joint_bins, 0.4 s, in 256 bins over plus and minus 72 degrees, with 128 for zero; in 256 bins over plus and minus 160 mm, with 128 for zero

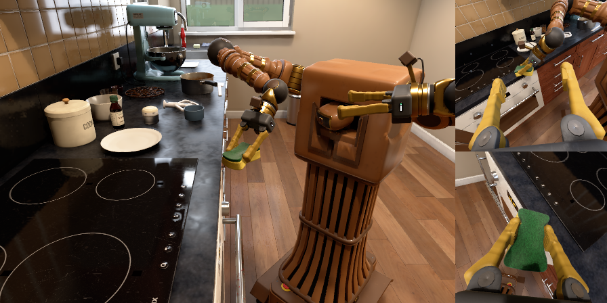R joints 117 30 71 120 52 71 98, 528 -74 987, 78 8 -61, 8 -100 -3, 39. L joints 153 69 42 125 -3 -31 114, 398 140 1138, 26 -94 -22, -96 -27 4, 100. Torso joints 301. Camera 1052 420 1350, -62 -64 -45, -71 70 -1

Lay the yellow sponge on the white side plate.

131 150 121 127 126 119 114 96 128 128 128 128 128 128 128 255 128
